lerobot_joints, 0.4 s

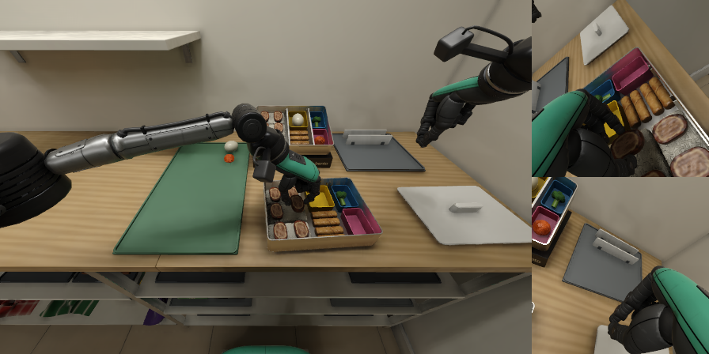R joints 69 72 -32 117 65 -97 48, 490 -339 204, 1 1 -100, 96 -27 0, 0, tips 14 38 124, 18 49 125, 6 44 71, -10 41 64, -22 39 57. L joints 95 29 -85 103 95 -58 -13, 431 -79 71, -1 0 -100, -8 100 0, 16, tips 15 -25 124, 15 -68 125, 6 -44 71, -10 -40 64, -21 -40 57. Torso joints 224. Base. Head 0 34. Camera 153 -1 401, 74 0 -67, -1 -100 0
{"right_j1.pos": 68.7, "right_j2.pos": 72.4, "right_j3.pos": -31.9, "right_j4.pos": 117.4, "right_j5.pos": 65.2, "right_j6.pos": -96.6, "right_j7.pos": 47.7, "right_grip.pos": 0, "right_thumb_x.pos": 14.5, "right_thumb_y.pos": 37.7, "right_thumb_z.pos": 124.0, "right_index_x.pos": 17.8, "right_index_y.pos": 49.3, "right_index_z.pos": 125.0, "right_middle_x.pos": 6.1, "right_middle_y.pos": 43.6, "right_middle_z.pos": 71.5, "right_ring_x.pos": -9.7, "right_ring_y.pos": 40.6, "right_ring_z.pos": 63.7, "right_little_x.pos": -21.7, "right_little_y.pos": 39.2, "right_little_z.pos": 57.2, "left_j1.pos": 94.5, "left_j2.pos": 28.6, "left_j3.pos": -84.9, "left_j4.pos": 103.4, "left_j5.pos": 95.4, "left_j6.pos": -57.6, "left_j7.pos": -12.6, "left_grip.pos": 17, "left_thumb_x.pos": 14.9, "left_thumb_y.pos": -25.0, "left_thumb_z.pos": 124.3, "left_index_x.pos": 15.2, "left_index_y.pos": -68.4, "left_index_z.pos": 125.0, "left_middle_x.pos": 6.4, "left_middle_y.pos": -43.6, "left_middle_z.pos": 71.5, "left_ring_x.pos": -9.6, "left_ring_y.pos": -40.2, "left_ring_z.pos": 63.5, "left_little_x.pos": -20.9, "left_little_y.pos": -39.8, "left_little_z.pos": 57.2, "t1.pos": 224.3, "forward.pos": 0.0, "left.pos": 0.0, "turn_left.pos": 0.0, "pan.pos": -0.3, "tilt.pos": 33.8}

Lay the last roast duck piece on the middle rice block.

{"right_j1.pos": 68.7, "right_j2.pos": 72.4, "right_j3.pos": -31.9, "right_j4.pos": 117.4, "right_j5.pos": 65.2, "right_j6.pos": -96.6, "right_j7.pos": 47.7, "right_grip.pos": 0, "right_thumb_x.pos": 14.5, "right_thumb_y.pos": 41.6, "right_thumb_z.pos": 123.1, "right_index_x.pos": 16.9, "right_index_y.pos": 50.8, "right_index_z.pos": 125.0, "right_middle_x.pos": 6.0, "right_middle_y.pos": 43.6, "right_middle_z.pos": 71.4, "right_ring_x.pos": -9.7, "right_ring_y.pos": 40.6, "right_ring_z.pos": 63.6, "right_little_x.pos": -21.5, "right_little_y.pos": 39.2, "right_little_z.pos": 57.1, "left_j1.pos": 92.0, "left_j2.pos": 28.6, "left_j3.pos": -86.3, "left_j4.pos": 103.2, "left_j5.pos": 93.0, "left_j6.pos": -55.6, "left_j7.pos": -13.2, "left_grip.pos": 13, "left_thumb_x.pos": 15.0, "left_thumb_y.pos": -27.9, "left_thumb_z.pos": 123.9, "left_index_x.pos": 15.0, "left_index_y.pos": -66.8, "left_index_z.pos": 125.3, "left_middle_x.pos": 6.3, "left_middle_y.pos": -43.6, "left_middle_z.pos": 71.4, "left_ring_x.pos": -9.7, "left_ring_y.pos": -40.2, "left_ring_z.pos": 64.3, "left_little_x.pos": -20.7, "left_little_y.pos": -39.9, "left_little_z.pos": 57.1, "t1.pos": 224.4, "forward.pos": -0.1, "left.pos": 0.1, "turn_left.pos": 0.0, "pan.pos": -0.3, "tilt.pos": 33.8}
